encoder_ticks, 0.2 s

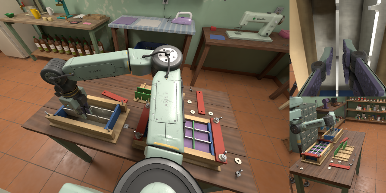R joints -1 106 -88 112 -74 86 22, 461 388 76, 0 0 -100, 100 0 0, 16. Torso joints 618. Base. Camera 232 21 547, 65 18 -74, 27 -96 0
2033,3258,1044,3320,1208,3022,2303,16,618,0,0,2048

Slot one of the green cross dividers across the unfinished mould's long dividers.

2036,3263,1052,3319,1215,3027,2301,16,619,0,0,2048
